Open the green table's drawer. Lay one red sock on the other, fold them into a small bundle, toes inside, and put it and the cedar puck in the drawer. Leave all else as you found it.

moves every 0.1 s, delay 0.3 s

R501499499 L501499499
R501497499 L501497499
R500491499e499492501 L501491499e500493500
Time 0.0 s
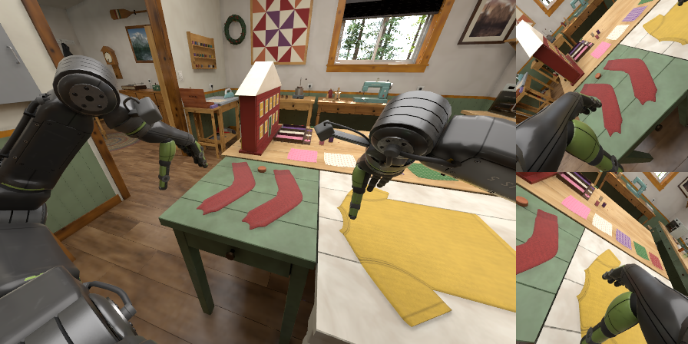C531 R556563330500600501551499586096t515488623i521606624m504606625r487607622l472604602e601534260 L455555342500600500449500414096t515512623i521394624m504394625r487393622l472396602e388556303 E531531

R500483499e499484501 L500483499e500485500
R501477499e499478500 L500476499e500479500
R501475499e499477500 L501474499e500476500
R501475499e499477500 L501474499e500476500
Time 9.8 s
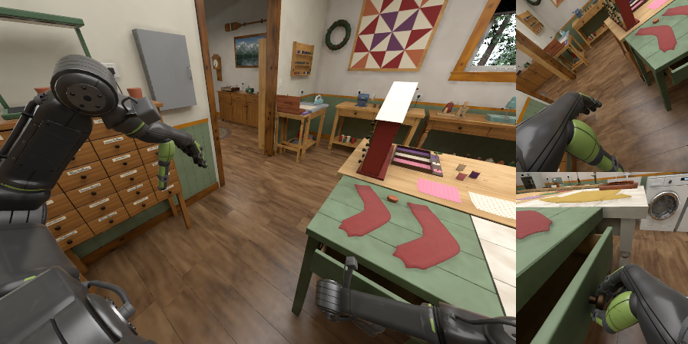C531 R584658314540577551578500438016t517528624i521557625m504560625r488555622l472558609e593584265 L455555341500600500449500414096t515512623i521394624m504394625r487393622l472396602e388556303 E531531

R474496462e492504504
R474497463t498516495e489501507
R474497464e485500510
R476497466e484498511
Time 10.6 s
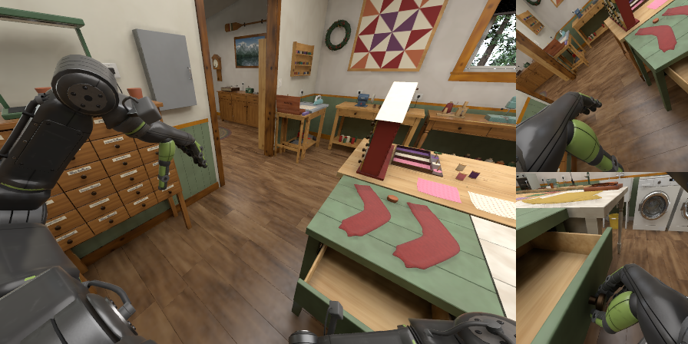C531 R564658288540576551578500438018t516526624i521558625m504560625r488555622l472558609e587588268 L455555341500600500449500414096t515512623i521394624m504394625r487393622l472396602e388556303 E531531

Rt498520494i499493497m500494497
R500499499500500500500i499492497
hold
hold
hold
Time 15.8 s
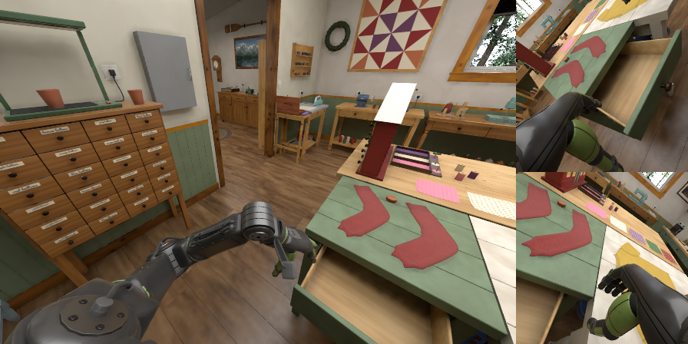C531 R635609283499599510572493569053t515513624i521580625m504581625r487581622l472583609e625551185 L528616319500600500406500465096t515512623i521394624m504394625r487393622l472396602e443610320 E531531

L546485476500508499500e547481502
L537488480500507499500e532474508
R498499500500500499500 L526491486500504499500e520474510
L511495493500502499500e509486506
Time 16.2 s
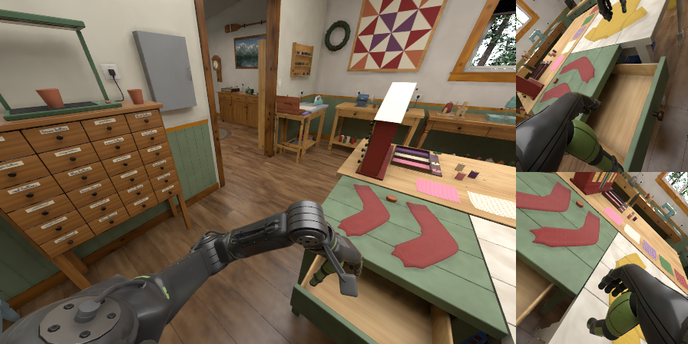C531 R644602280499600500555500584053t515513624i521580625m504581625r487581622l472583609e624550183 L552608307499600500402500478096t515512623i521394624m504394625r487393622l472396602e474604323 E531531

hold
L498499500
hold
hold
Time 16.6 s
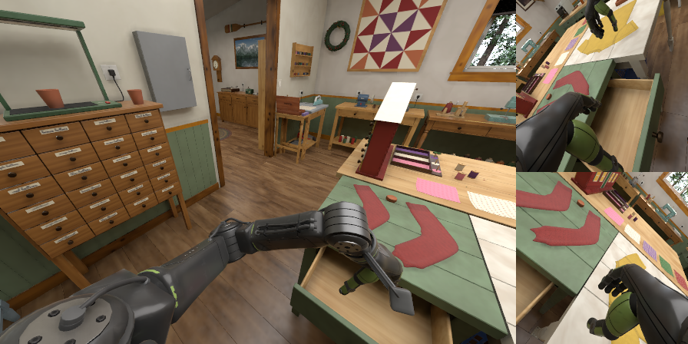C531 R644603280500600500555500584053t515513624i521580625m504581625r487581622l472583609e624550183 L562605302500600501401500484096t515512623i521394624m504394625r487393622l472396602e479597325 E531531

hold
R498499499
L498498500
hold
hold
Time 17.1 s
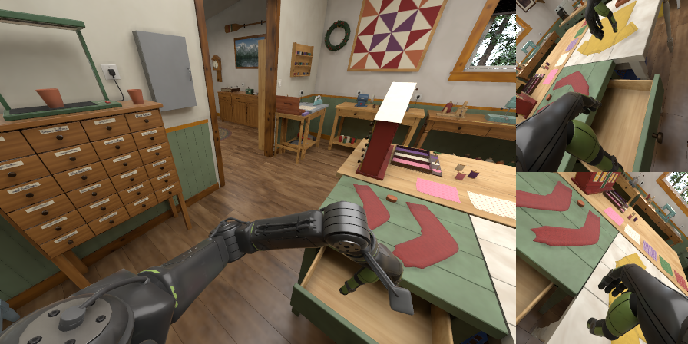C531 R644602280500600500555500584053t515513624i521580625m504581625r487581622l472583609e624550183 L562605302500600501401500484096t515512623i521394624m504394625r487393622l472396602e479597325 E531531

hold
B501499501
B507496505
B518491512
R501500501499500500500 B530486520
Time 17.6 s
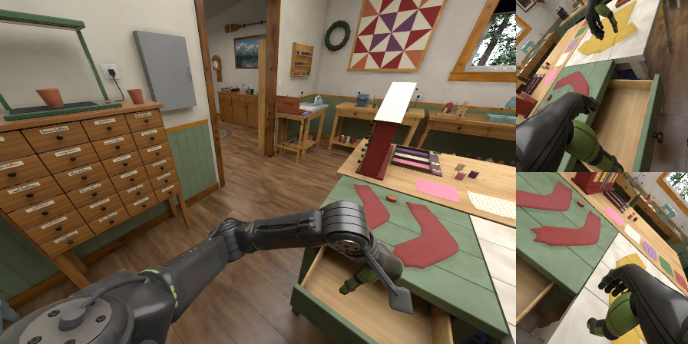C531 R644602280500600500555500584053t515513624i521580625m504581625r487581622l472583609e624550183 L562605302500600501401500484096t515512623i521394624m504394625r487393622l472396602e479597326 E531531

B540482527
B547478532
B553475536
B558473539
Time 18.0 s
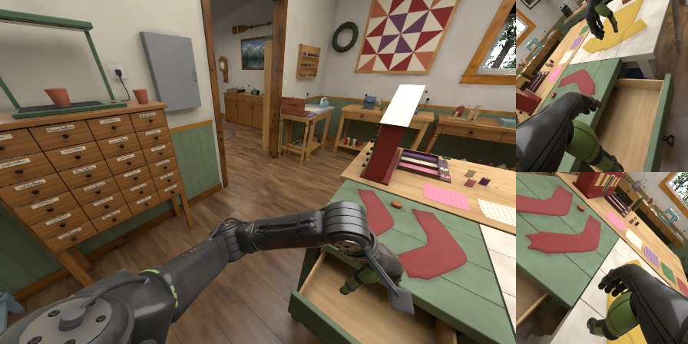C531 R645602280500600500555500584053t515513624i521580625m504581625r487581622l472583609e625550184 L562605303500600501401501484096t515512623i521394624m504394625r487393622l472396602e480597327 E531531

B559473540
B558473540
R498499501 B554475538
B549477534
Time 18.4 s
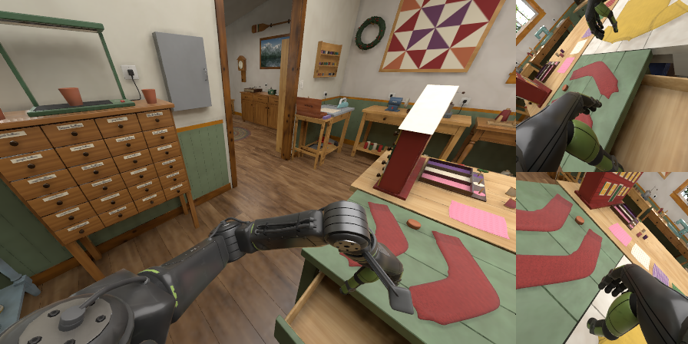C531 R644602280500600500555500584053t515513624i521580625m504581625r487581622l472583609e620550180 L562605302500600501401500484096t515512623i521394624m504394625r487393622l472396602e478597324 E531531

B542481528
B533485522
B522490516
B510495508
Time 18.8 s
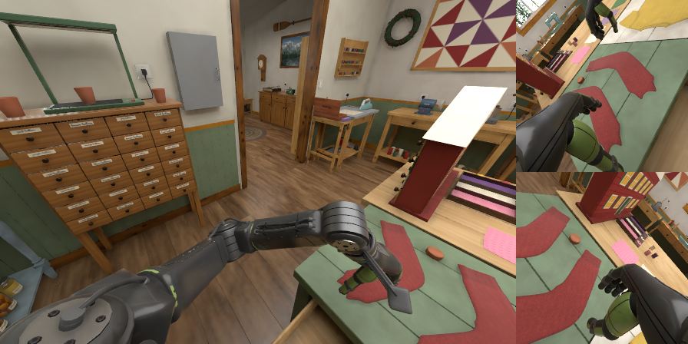C531 R643603279500600499555501584053t515513624i521580625m504581625r487581622l472583609e623550182 L561605302500600500401500484096t515512623i521394624m504394625r487393622l472396602e478597325 E531531

hold
hold
L499499499
hold
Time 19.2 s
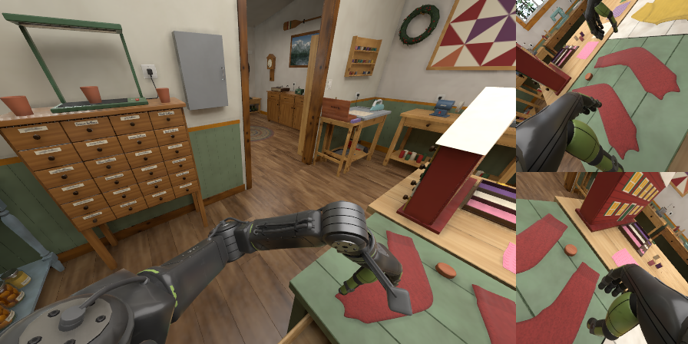C531 R643602279500600499555500584053t515513624i521580625m504581625r487581622l472583609e623550182 L561605301500600500401500484096t515512623i521394624m504394625r487393622l472396602e478597325 E531531

hold
hold
hold
hold
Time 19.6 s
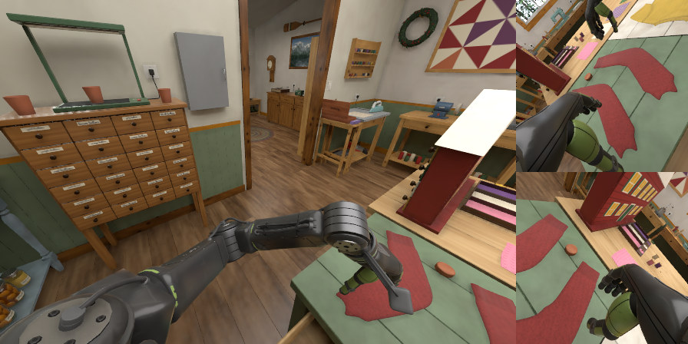C531 R644602280500600499555500584053t515513624i521580625m504581625r487581622l472583609e624550183 L562605302500600501401500484096t515512623i521394624m504394625r487393622l472396602e479597326 E531531

E496501
R499499500 E477508
E447520
E412533
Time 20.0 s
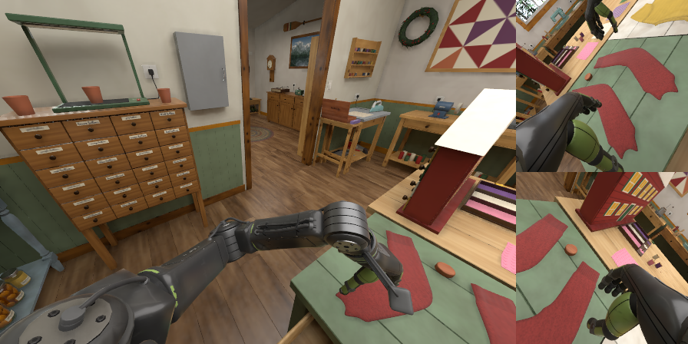C531 R644602280500600499555500584053t515513624i521580625m504581625r487581622l472583609e624550183 L562605302500600501401500484096t515512623i521394624m504394625r487393622l472396602e479597326 E531531

E385543
E371548
E374547
E393540
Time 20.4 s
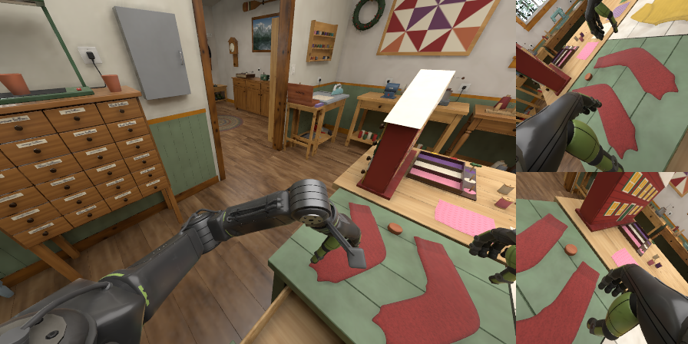C536 R628601313500600499533500594053t515513624i521580625m504581625r487581622l472583609e631548214 L543603315500600501408500461096t515512623i521394624m504394625r487393622l472396602e457595319 E517536

E427527
hold
hold
hold
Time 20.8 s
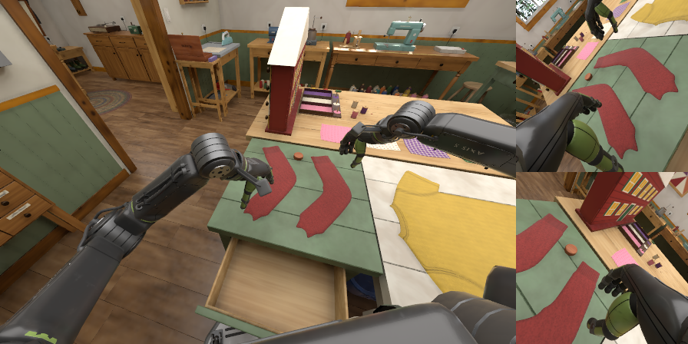C547 R570597368501600500483500598053t515513624i521580625m504581625r487581622l472583609e621545283 L495600327500600501439500421096t515512623i521394624m504394625r487393622l472396602e418592288 E488547

hold
hold
hold
R499499500t500502500i500499500m500499500r500499500l500499500 L502500499t500499500i500501500m500501500r500501500l500501500
R495503507t500505500i500498500r500496500l500496500 L512502497500501500500t500489501i500512501m500512500r500512500l500509505e502493505
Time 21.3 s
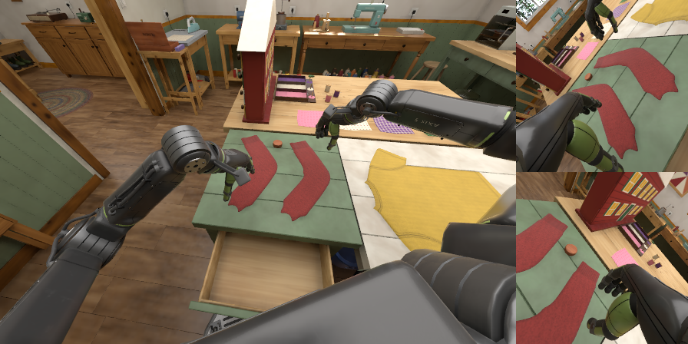C549 R557596374501600500474500596053t515513624i521580625m504581625r487581622l472583609e616544295 L486599327500600501447500415096t515512623i521394624m504394625r487393622l472396602e413591281 E482549

R491508517t501515498i500493499m500496499 L524506495500503500500t500488501i500514501r500512500l500508504e507491509
R487512526t500504500i500498500m500498500 L535509493501504499500t500486501i500513500m500512500r500512500
R485515531t501513498i500492499m500495499 L542511492501504499500t500487500i500512500m500512500r500512500l501511503
R483516533t500495501i500501500m500498500 L546511491501505499500t500488500i500512500m500512500r500512500l500513502
R484516533 L546512491501505499500t500488500i500511500m500512500r500512500l500512501
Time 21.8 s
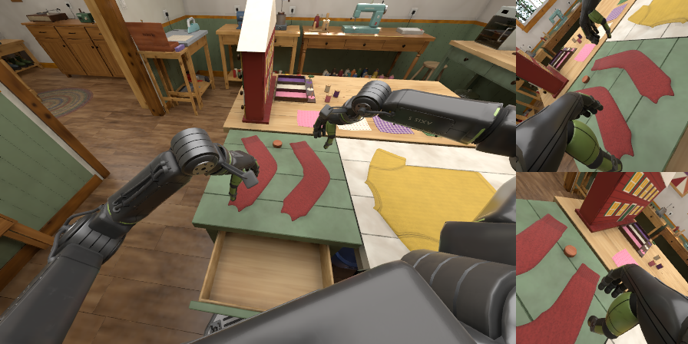C549 R555598378501600500474500596045t515519624i521577625m504579625r487578622l472579609e614543299 L491601326500600501445500417084t515503624i521405625m504403625r488403622l472402606e415589283 E482549

R484518532i500504501 L546513490501505499500t500496500i500505500m500505500r500505500e526492511
R486520528501501501500 L542515491501504499500t500497500i500504500m500505500r500505500l500501499e518480514
R489524520 L534520493501503499500t500497500i500502500m500504500r500504500l500501500e512480512
R494525513 L524525494501502499500t500501500i500501500m500501500r500503500e508486508
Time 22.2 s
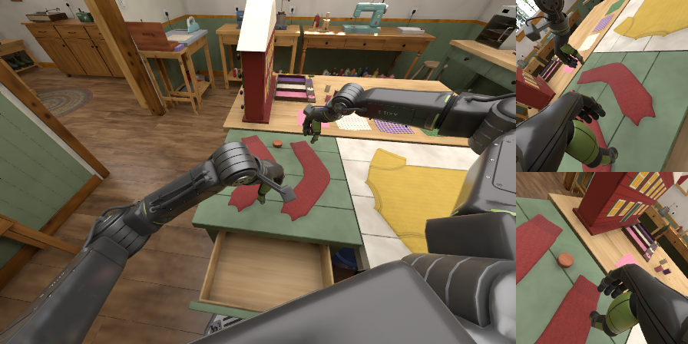C549 R548606392501600499474501596039t515521624i521575625m504576625r487577622l472579609e602541311 L510606323501600502439502421054t515488624i521420625m504418625r488417622l473419610e428591286 E482549

R497524506 L513526496t500494499i500504499m500502499e502492504
R498520501 L505524498t500499500i500501500m500501500
R499511499 L501514499500500499500t500493500i500503500m500502500
Lt500501500i500498500m500500501
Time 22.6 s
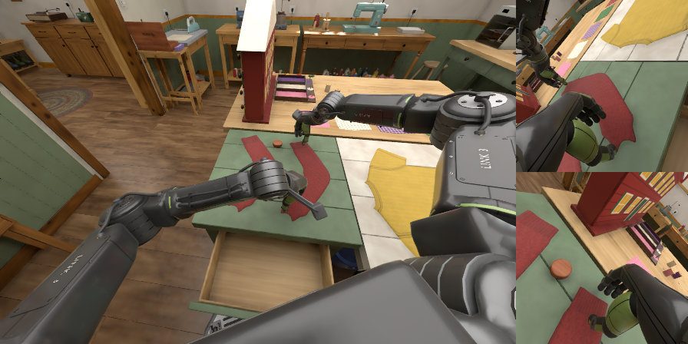C549 R544617402500600499474500597043t515518624i521576626m504576625r487577622l472579609e592546319 L526616320501600503435503424047t515485624i521424625m504422625r488423622l473421610e434583291 E482549

Lt500501500i500498500
hold
L499499499
Lm500500499
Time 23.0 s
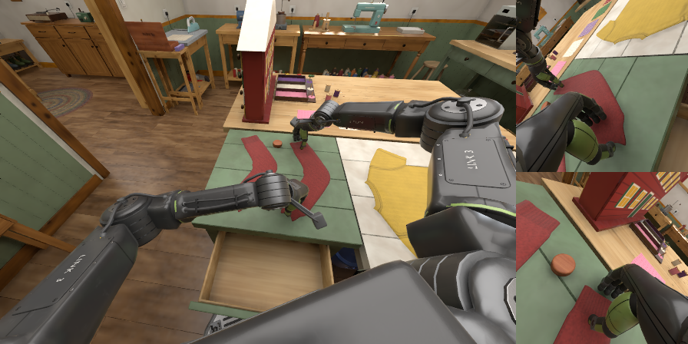C549 R543622402500600500474500597043t515518624i521576626m504576625r487577622l472579609e591547320 L527622320502600503435503424042t515481624i521425625m504424626r488423622l473422610e434585290 E482549

hold
R499498498
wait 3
R499499499
R499501499 L499501499
R499502499 L499503499
R500502498 L499503499
R500503498 L500503499
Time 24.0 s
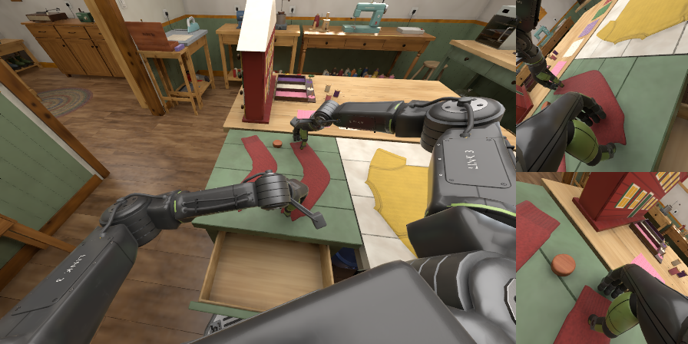C549 R543622402500600500474500597043t515518624i521576626m504576625r487577622l472579609e591547320 L527622320502600503435503424044t515482624i521424625m504423625r488423622l473422610e434585290 E482549

L500503500
R500504499t500499501 L500502500
L500502499
L499503499
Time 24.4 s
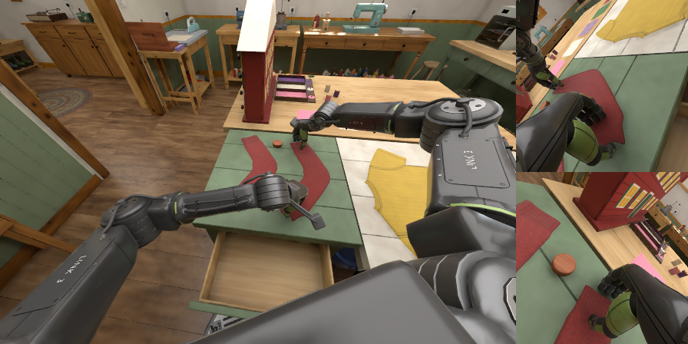C549 R543622403499600500474500597043t515518624i521576626m504576625r487577622l472579609e591547320 L527624320502600503435503424044t515482624i521424625m504423625r488423622l473422610e434586290 E482549

hold
hold
R501504498t501505500i500495500m500496501r500495500l500495500 L500502500t500495500i500504500m500504500r500505500l500503500
R501504497
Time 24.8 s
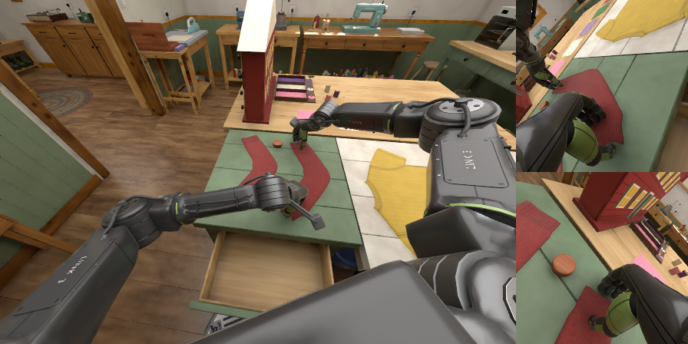C549 R543622403499600500474500597044t514517625i521576626m504576625r487577622l472579609e591548321 L527624320502600503435503424044t515483624i521424625m504423625r488423622l473422610e434586290 E482549

R501504497t501505500i500495500m500495500r500495500l500495500 L500502501t500495500i500504500m500504500r500505500l500503500
R501503497t501506500i500494500m500494500r500495500l500495500 Lt500495500i500504500m500504500r500505500l500503500
Rm500494500r500495500l500495500 L501502501t500495500i500504500m500504500r500505500l500503500
R501504497t501505500i500494500m500495500r500495500l500495500 L501502501t500499500i500504500m500504500r500505500l500504500
Rt500506500i500494500m500494500r500495500l501495500 L501503501i500504500m500504500r500505500l500504500
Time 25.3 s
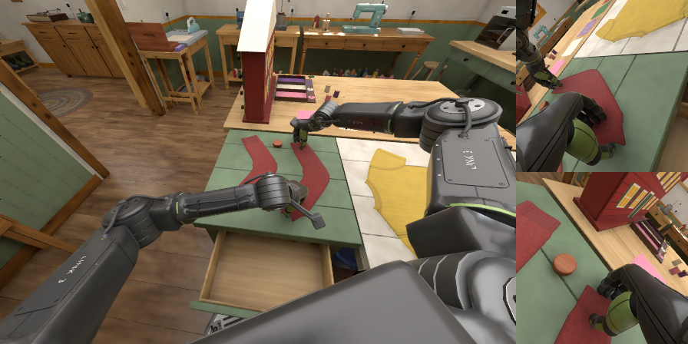C549 R543622403499600500474500597037t514520625i521571626m504572626r487572622l472574609e591548321 L527624321502600502435503424040t515482624i521427625m504427625r488428622l473425610e435586291 E482549

R501503497t501507500i500494500m500494500r500495500l501495500 L500502501i500504500m500504500r500505500l500504500
Rt501507500i500494500m500494500r500495500l500495500 L500502501t500499500i500504500m500504500r500505500l500505500
R501504498t501508500i500494500m500494500r500495500l500495500 L500502501i500505500m500504500r500505500l500505500
R501504498t501506499i500494499m500494499r500495500l500495500 L501503501i500505500m500504500r500505500l500506500
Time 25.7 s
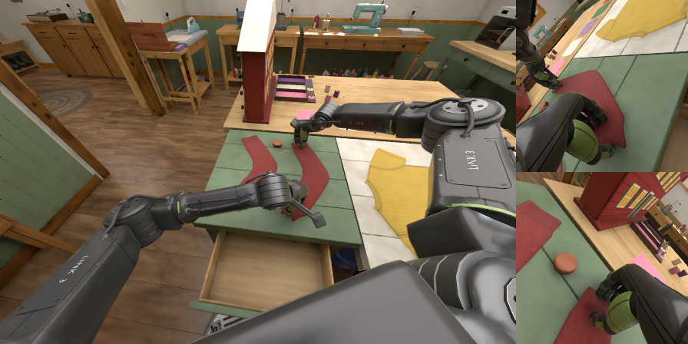C549 R544622402499600500474500597027t514523625i521564626m504565626r488566622l472567609e592547320 L528624321502600502435503424035t515482625i521431625m504432625r488434622l473429610e435586291 E482549

R501504497t501503499i500494500m500494500r500495500l500495500 L501503501i500505500m500504501r500505500l500506500
R501503497i500494500m500494500r500494500l500495500 L500502501i500505500m500504501r500506500l500506500
Ri500495500m500495500r500494500l500495500 L500503501i500505500m500505500r500506500l500506500
R501503498i500494499m500494500r500494500l500495500 L500503501i500506500m500505500r500506500l500506500
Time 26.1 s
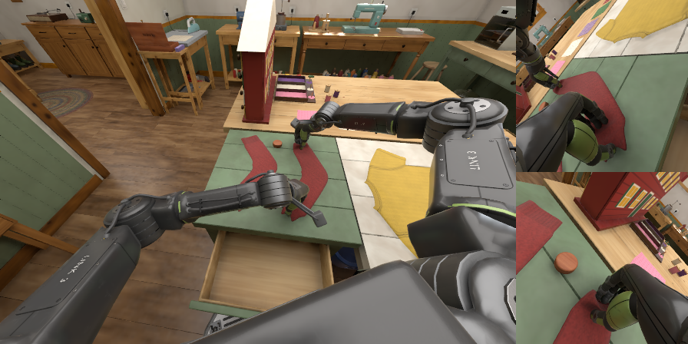C549 R544622401499600500474500597013t515528625i521556625m504556625r487559622l472560609e592547320 L529624322502600503435503424032t514484625i521437625m504437625r488441622l472436610e436586291 E482549

R500503497t500502500i500497499m500499499r500493500l500493500 Li500506500m500505500r500506500l500506499
R500503496t501517496i499492497m500496498 L500502500i500506500m500505500r500506500l500506499
R501503496t503531489i498485493m501493496 L500503500i500507500m500505500l500506500
R501503497t505539481i498482490m501489494 L500503500i500507499m500505500
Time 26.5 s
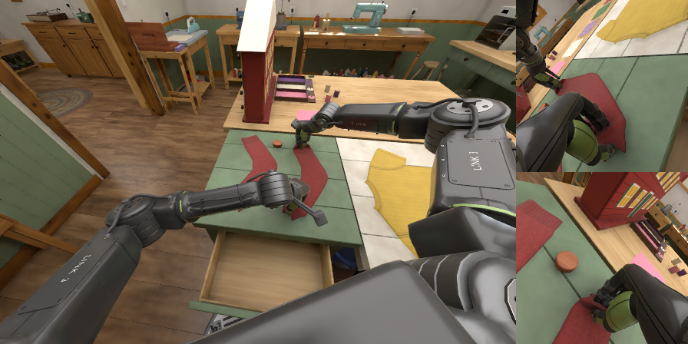C549 R544622400499600500474500597006t515529624i521550625m504550626r487552622l472554609e593547319 L529624322503600503435504424025t514482625i521443626m504443625r488448622l472444610e436586291 E482549

R501503498t505538481m501490495 L499503500i500506498m500505500
R501503498i497479489 L499503500m500505500
Lt501485498i500504498m500501499
Rt505537482m502491496 Lt502470493i499510496m500503497
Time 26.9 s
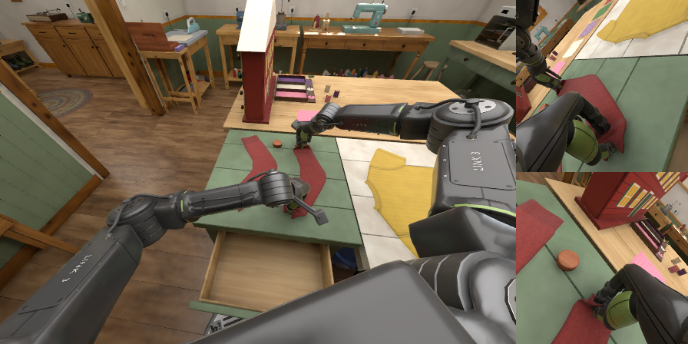C549 R544622400499600500474500597000t515535623i521548625m504547624r487547622l472549609e593547319 L530624323503600503435504424017t514481625i521450625m504450625r488453622l472451610e437586291 E482549

Rt505537481i497478488 Lt504458485i498517492m501506495
Lt504464484i497518491m501508496
Rt505537481m500489494 Lt504465484i497519490m500508497
Lt505464484m499509497
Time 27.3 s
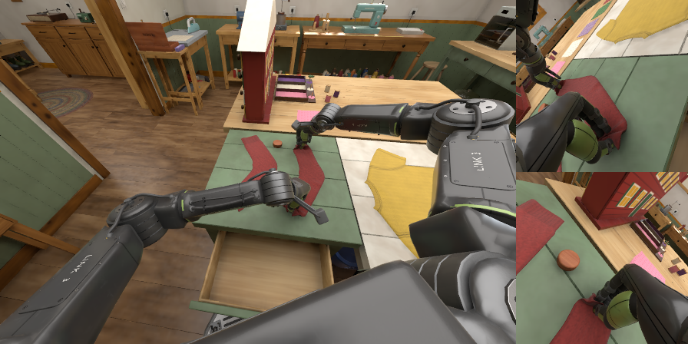C549 R544622399499600500474500597000t515536624i521549625m504546625r487547622l472549609e594547319 L530624323502600503435503424000t515469623i521455624m504453623r488453622l472451609e437586291 E482549

Lt505464483
R500498498 L499496499t505463483
R499488498 L498486500t505463482e498483507
R498476498 L498475500t505463482m500509495e497472511
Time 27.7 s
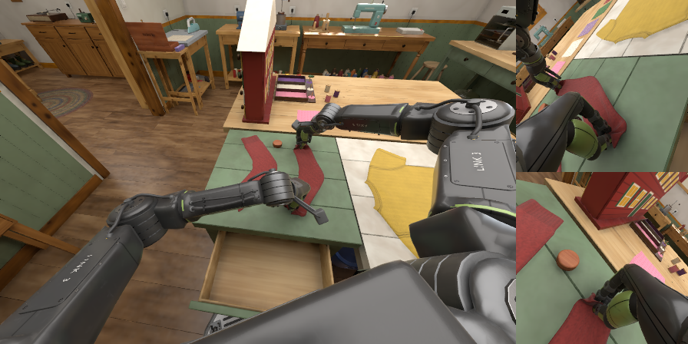C549 R544622399499600500474500597000t515536624i522549625m505546625r487547622l472549609e594547319 L530624323502600503435504424000t515468623i521454624m506455624r488454622l472451609e437586291 E482549

R497466498 L497467499i497520489e495467511
R497463497500499499500 L497464499e496460511
R497463498 L497464500e498455510
R498466499 L497466500e499460507
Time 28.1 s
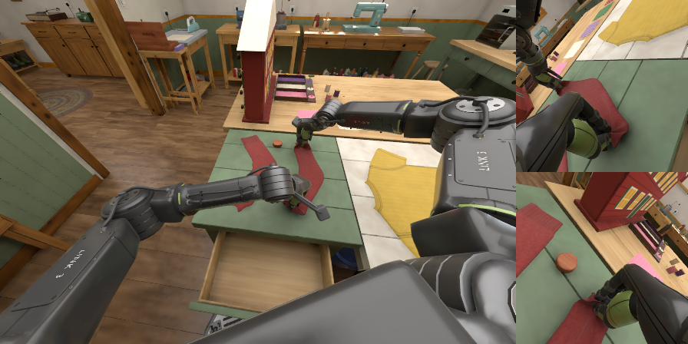C549 R544618399500600500474500597000t515536624i522549625m505547625r487547622l472549609e595545317 L529619323502600503435503424000t515467623i521454624m505455624r488454622l472451609e436579293 E482549

R498472498 L498471500e499468504
R498479498 L499479500e499475502
R499489499 L499489499
R499496499
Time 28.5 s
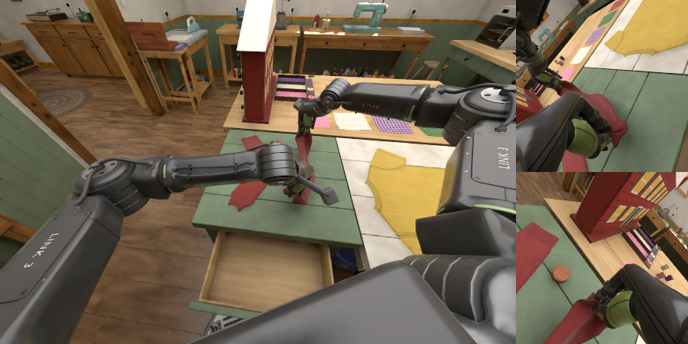C549 R543603398500600500474500596000t515536624i522549625m505547625r487547622l472549609e596540316 L528604324502600503435503424000t515466623i521453625m505455625r488454622l472451609e434562297 E482549

hold
hold
hold
hold
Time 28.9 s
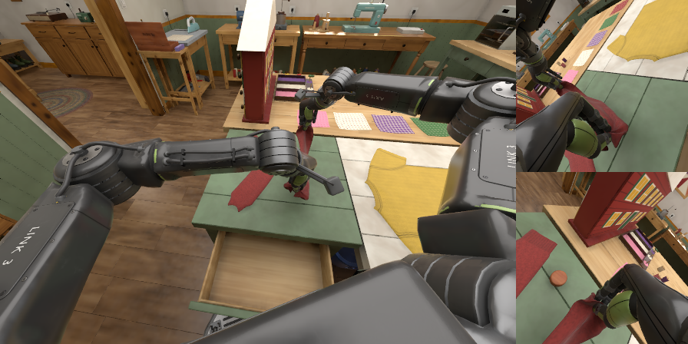C549 R543598398500600500474500596000t515536624i522549625m505547625r487547622l472549609e596538315 L528599324502600502435503424000t515466623i521453625m505455625r488454622l472451609e434555297 E482549

hold
hold
hold
hold
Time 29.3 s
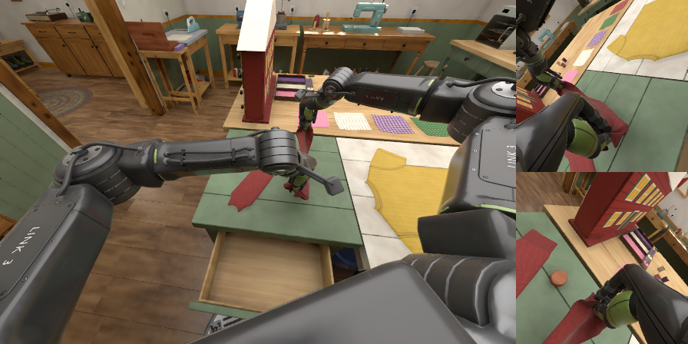C549 R543598398500600500474500596000t515536624i522549625m505547625r487547622l472549609e596538315 L528599324502600503435503424000t515466623i521453625m505455625r488454622l472451609e434555297 E482549

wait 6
R484501503500499500500 L487501502500498500500
R467503507501497500500 L474504506500496500500
R454505509501495499500 L463507510499494500500
R449506510500494500500 L457509512498493501500
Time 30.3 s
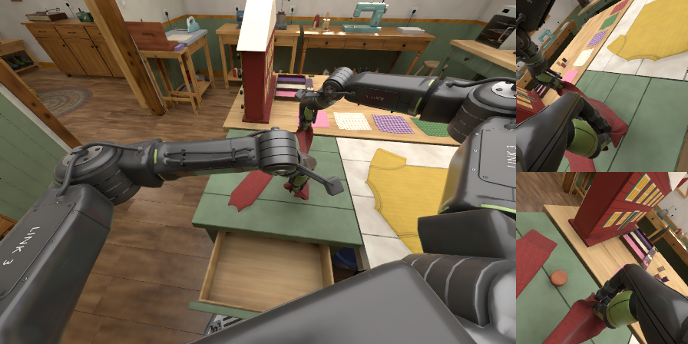C549 R542598398500600500474500596000t515536624i522549625m505547625r487547622l472549609e596538315 L527599324502600503435503424000t515466623i521453625m505455625r488454622l472451609e434555297 E482549

R447507511500494500500 L457511511498493501500
R449507511501494500500 L461512509499493501500
R453510509501495500500 L467515507500495501500e476506490
R459514507501496501500 L472518505500497501500e479508490
